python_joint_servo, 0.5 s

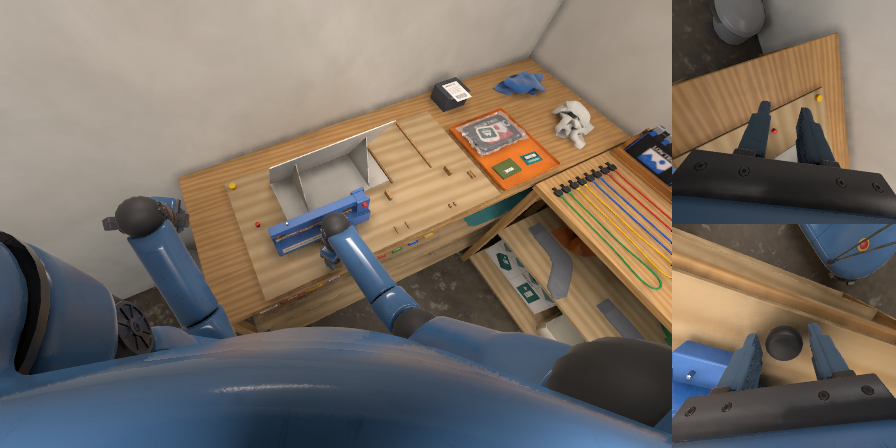R joints -36 12 73 0 -85 -24, 425 35 835, 0 0 -100, -87 50 0, 55. L joints 35 -5 132 0 -97 -120, 400 441 1073, 41 29 -86, 90 2 43, 32. Torso joints 805. Base. Camera 94 6 1711, 46 4 -89, 9 -100 0
right.servo_j([-0.630, 0.217, 1.267, -0.003, -1.488, -0.420])
right.gripper.move(0.055)
left.servo_j([0.610, -0.091, 2.310, -0.004, -1.693, -2.093])
left.gripper.move(0.032)
torso.move(0.805)
base.move(0.000, 0.000, 0.000)

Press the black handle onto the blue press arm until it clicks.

right.servo_j([-0.630, 0.219, 1.263, -0.003, -1.487, -0.421])
right.gripper.move(0.028)
